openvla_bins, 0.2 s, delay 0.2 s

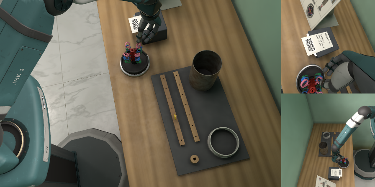R 7 -206 949, -39 65 65, 67 -28 69, 19, tips 15 29 124, 24 64 125, 6 64 126. Base. Camera 945, -8 -36 -93

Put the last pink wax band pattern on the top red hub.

126 131 131 128 128 128 50 128 128 128 128 128 128 128 128 128 128 128 128
